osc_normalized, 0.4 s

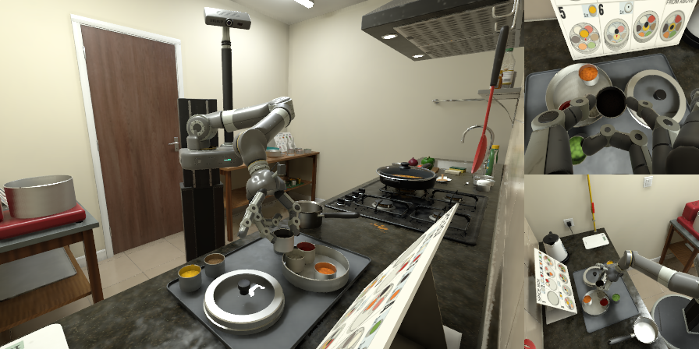R 746 96 128, 63 10 -77, 19 -98 3, 50, tips 0 -39 176, 30 126 155, 0 34 178, -30 -25 119. Camera 1299 -174 419, -91 35 -22, 36 93 0

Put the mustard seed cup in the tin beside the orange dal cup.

[0.256, 0.186, -0.121, 0.008, 0.001, 0.099, 0.55, 0.000, 0.000, 0.000, 0.000, 0.000, 0.000, 0.000, 0.000, 0.000, 0.000, 0.000, 0.000]
